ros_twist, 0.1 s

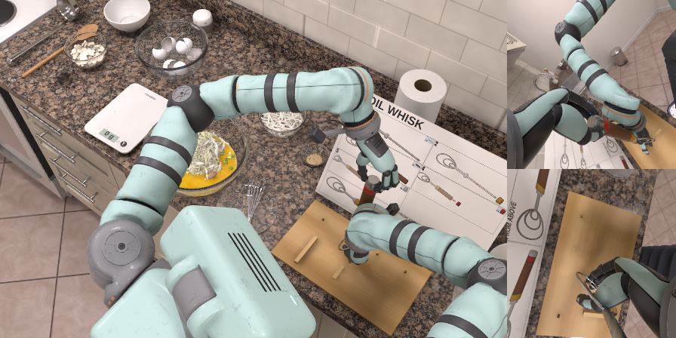R 458 19 71, 44 63 -64, -38 -52 -77, 24, tips 16 25 104, 18 64 107, 5 59 108. L 452 -1 333, 1 3 -100, 6 100 3, 19, tips 13 -24 104, 18 -55 105, 3 -56 105. Base. Camera -136 -192 1197, 45 37 -81, 61 -79 -2

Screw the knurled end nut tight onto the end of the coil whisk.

right_twist: {linear: {x: 0.000, y: 0.000, z: 0.000}, angular: {x: 0.00, y: 0.00, z: 0.00}}
right_gripper: {position: 0.009}
right_thumb: {thumb_x: 0.000, thumb_y: 0.000, thumb_z: 0.000}
right_index: {index_x: 0.000, index_y: 0.000, index_z: 0.000}
right_middle: {middle_x: 0.000, middle_y: 0.000, middle_z: 0.000}
left_twist: {linear: {x: 0.003, y: -0.005, z: -0.005}, angular: {x: 0.04, y: 0.12, z: -1.66}}
left_gripper: {position: 0.004}
left_thumb: {thumb_x: 0.000, thumb_y: 0.000, thumb_z: 0.000}
left_index: {index_x: 0.000, index_y: 0.000, index_z: 0.000}
left_middle: {middle_x: 0.000, middle_y: 0.000, middle_z: 0.000}
cmd_vel: {linear: {x: 0.000, y: 0.000}, angular: {z: 0.00}}
